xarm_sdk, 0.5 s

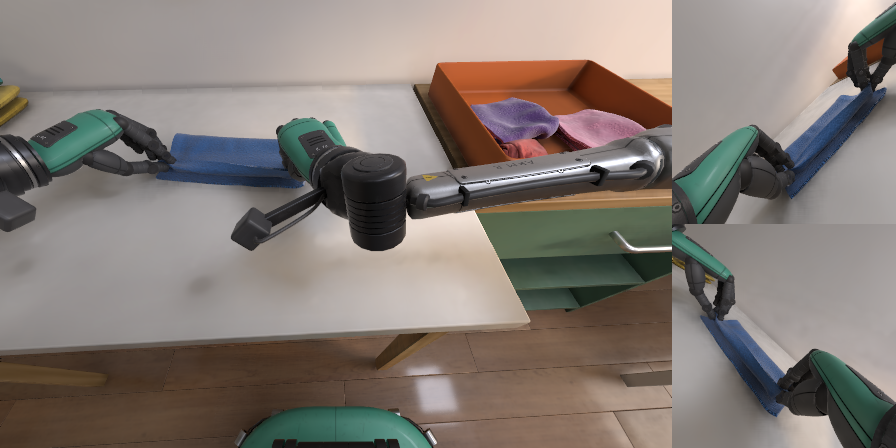R 544 66 828, 49 23 -84, 75 38 54, 0, tips 13 44 124, 22 52 126, 2 51 126, -12 47 122, -27 49 109. L 565 287 829, 49 -26 -83, -74 39 -55, 0, tips 16 -39 124, 22 -53 126, 4 -51 126, -13 -47 122, -28 -49 109. Base. Head 0 32. Camera 245 0 1086, 59 0 -80, 0 -100 0
right.set_servo_cartesian([544.3, 65.7, 828.4, 147.4, 0.5, 116.6])
right.set_gripper_position(0)
right.move_thumb(12.7, 44.3, 124.4)
right.move_index(22.2, 52.4, 126.3)
right.move_middle(1.5, 50.7, 125.9)
right.move_ring(-12.3, 47.0, 121.8)
right.move_little(-27.1, 48.8, 109.5)
left.set_servo_cartesian([564.9, 287.3, 829.2, -146.4, -0.3, -118.1])
left.set_gripper_position(0)
left.move_thumb(15.7, -38.7, 124.3)
left.move_index(22.1, -53.5, 126.4)
left.move_middle(3.7, -51.2, 125.8)
left.move_ring(-12.9, -47.1, 121.6)
left.move_little(-27.9, -48.7, 108.9)
base.move(0.0, 0.0, 0.0)
head.move(-0.1, 32.0)

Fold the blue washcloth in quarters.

right.set_servo_cartesian([556.3, 66.0, 853.9, 148.1, 0.7, 116.1])
right.set_gripper_position(3)
right.move_thumb(19.4, 79.5, 104.8)
right.move_index(18.7, 29.7, 115.5)
right.move_middle(4.6, 40.3, 120.3)
left.set_servo_cartesian([580.6, 284.4, 854.7, -147.3, -0.8, -118.1])
left.move_thumb(19.9, -73.3, 105.7)
left.move_index(19.0, -32.2, 116.5)
left.move_middle(5.0, -40.8, 120.1)
left.move_ring(-12.9, -47.8, 121.6)
left.move_little(-27.8, -48.7, 108.9)
